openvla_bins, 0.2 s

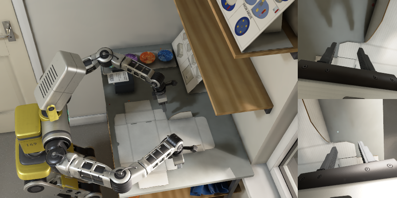R 141 298 1767, 15 52 84, 19 82 -54, 56. L 78 33 1970, 17 63 76, 18 74 -65, 56. Base. Camera 2433, 4 -61 -79

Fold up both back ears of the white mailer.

117 138 139 122 115 138 129 117 140 137 127 114 139 130 128 128 128
